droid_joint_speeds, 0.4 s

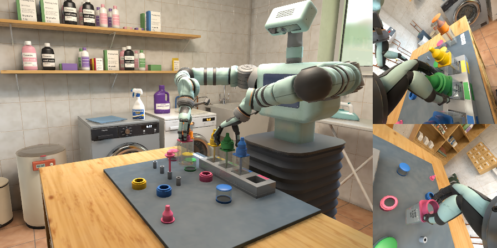R joints 77 60 -74 112 85 -58 46, 476 -97 1038, 0 -1 -100, 70 71 0, 33, tips 12 15 104, 18 61 105, 3 61 105. L joints 86 39 -88 130 64 -71 89, 320 -36 1006, -1 0 -100, -60 80 0, 60, tips 13 -3 105, 18 -75 105, 3 -75 105. Torso joints 324. Base. Camera 979 761 1284, -50 -84 -19, -86 51 0

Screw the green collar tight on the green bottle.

[0.00, -0.01, 0.00, 0.00, 0.00, 0.00, 0.00, 0.77, 0.000, 0.000, 0.000, 0.000, 0.000, 0.000, 0.000, 0.000, 0.000, 0.22, -0.47, -0.09, -0.06, 0.59, -1.36, 2.13, 0.37, 0.000, -0.022, 0.000, -0.003, 0.015, 0.000, 0.000, 0.008, 0.000, 0.000, 0.000, 0.000, 0.000]
